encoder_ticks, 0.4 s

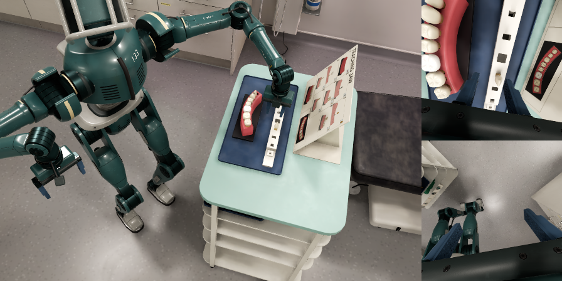R joints 153 86 -126 127 -70 109 -137, 297 -359 1113, 0 0 -100, 0 -100 0, 110. L joints 102 67 -115 85 -84 77 -46, 473 442 934, 0 0 -100, 89 46 0, 44. Torso joints 414. Base. Camera 1002 -447 2122, -41 41 -81, 69 72 1
3784,3025,618,3493,1250,3286,490,110,3207,2808,742,3018,1092,2922,1526,44,414,0,0,2048

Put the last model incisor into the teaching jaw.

3784,3026,618,3493,1250,3286,490,110,3144,2739,746,2934,1105,2867,1545,44,414,0,0,2048
